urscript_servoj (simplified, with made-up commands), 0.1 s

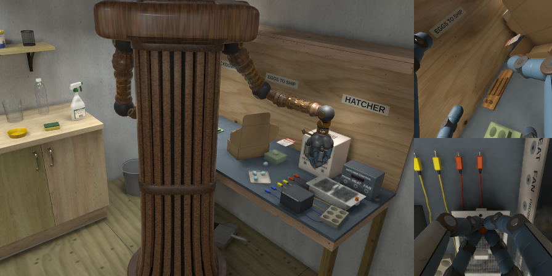R joints 37 48 102 105 -47 -92 -46, 0 -730 972, 1 1 -100, -17 -99 -1, 10, tips 0 -14 178, 14 0 179, 0 15 180, -15 0 179. L joints 28 25 -67 65 119 -67 -15, 590 -163 1043, -12 -99 0, -99 12 1, 109, tips 0 65 179, 110 0 179, 0 -64 179, -129 0 171. Torso joints 602. Base. Camera -1605 -21 1858, 91 -7 -42, -6 -100 3
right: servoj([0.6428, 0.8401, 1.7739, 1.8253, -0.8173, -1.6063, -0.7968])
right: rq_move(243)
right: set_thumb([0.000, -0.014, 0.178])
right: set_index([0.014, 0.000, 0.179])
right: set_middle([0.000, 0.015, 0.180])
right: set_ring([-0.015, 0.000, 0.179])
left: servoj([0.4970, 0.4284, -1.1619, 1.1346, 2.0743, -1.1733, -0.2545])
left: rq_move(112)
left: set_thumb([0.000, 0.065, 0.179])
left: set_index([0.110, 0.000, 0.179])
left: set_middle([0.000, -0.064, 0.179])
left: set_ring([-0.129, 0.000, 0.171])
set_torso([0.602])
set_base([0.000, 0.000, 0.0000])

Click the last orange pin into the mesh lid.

right: servoj([0.6792, 0.8065, 1.7830, 1.7438, -0.7804, -1.5407, -0.7897])
right: rq_move(255)
right: set_thumb([-0.001, 0.001, 0.170])
right: set_index([-0.006, 0.001, 0.166])
right: set_middle([-0.002, -0.009, 0.165])
right: set_ring([0.009, 0.002, 0.164])
left: servoj([0.4953, 0.4301, -1.1608, 1.1321, 2.0767, -1.1748, -0.2549])
left: set_thumb([0.000, 0.064, 0.179])
set_base([0.000, 0.000, 0.0001])
